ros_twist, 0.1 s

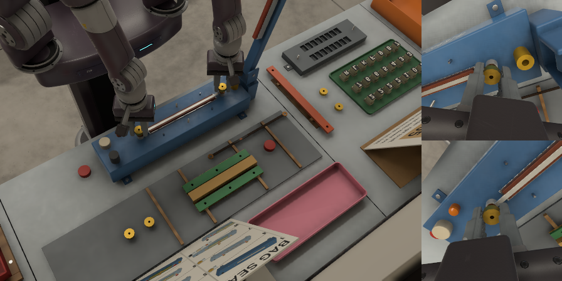R 326 -57 91, 0 0 -100, 55 83 0, 23. L 324 214 92, -1 1 -100, 55 83 0, 23. Base. Camera 868 -244 973, -40 32 -86, 56 83 5

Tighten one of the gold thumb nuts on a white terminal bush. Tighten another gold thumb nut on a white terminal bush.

right_twist: {linear: {x: 0.007, y: -0.002, z: 0.001}, angular: {x: 0.00, y: 0.01, z: -2.26}}
right_gripper: {position: 0.000}
left_twist: {linear: {x: -0.001, y: 0.000, z: 0.000}, angular: {x: -0.02, y: -0.04, z: -2.18}}
left_gripper: {position: 0.000}
cmd_vel: {linear: {x: 0.000, y: 0.000}, angular: {z: 0.00}}
